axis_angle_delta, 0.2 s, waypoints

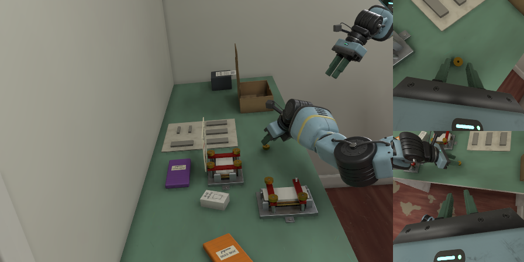R 444 -250 1068, 54 36 -76, 57 -82 0, 26. L 653 -101 869, 51 -43 -74, -65 -76 0, 38. Base. Camera 490 1109 1506, 31 -85 -43, -95 -29 -11

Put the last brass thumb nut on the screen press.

right position: 0.0 0.1 0.0
left position: 1.2 -1.3 -2.8; rotation: 0.12 -0.10 0.99 1.2
base: 0.1 0.0 0.0
